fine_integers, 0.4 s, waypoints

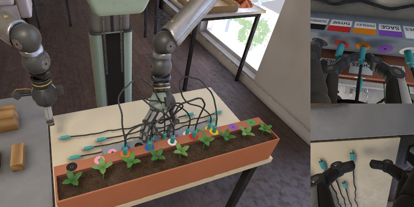R 449 -353 85, 0 -2 -100, -100 0 0, 24, tips 0 -22 129, 23 102 129, 0 20 130, -23 100 131. L 642 5 84, 54 -8 -84, 6 100 -6, 7, tips 0 13 143, 23 -78 145, 0 -12 146, -23 -79 145. Base. Camera 1162 -278 711, -70 32 -64, 36 93 7
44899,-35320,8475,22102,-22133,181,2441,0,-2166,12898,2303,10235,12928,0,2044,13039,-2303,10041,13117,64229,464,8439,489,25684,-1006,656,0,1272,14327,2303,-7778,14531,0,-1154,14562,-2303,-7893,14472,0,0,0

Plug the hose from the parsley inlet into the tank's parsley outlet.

44952,-35319,8448,22100,-22130,170,2415,0,-2193,12884,2303,10309,12904,0,2034,13063,-2303,10353,12807,64210,473,7174,501,25747,-988,0,0,-1316,12870,2303,-7837,14480,0,2970,11670,-2303,-7851,14493,7,-9,-3
